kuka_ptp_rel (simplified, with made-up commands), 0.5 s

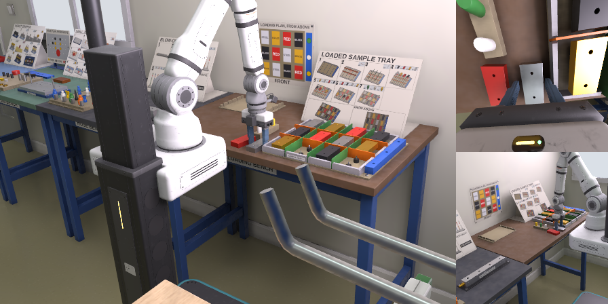R joints 12 32 140 -1 9 -6, 387 -73 21, 0 0 -100, -8 -100 0, 54. Torso joints 555. Base. Camera -914 -978 673, 71 58 -40, 61 -79 -6

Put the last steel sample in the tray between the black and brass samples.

PTP_REL {A1 -0.05, A2 1.11, A3 -0.27, A4 -0.17, A5 -0.83, A6 0.21}
GRIP(13.8)
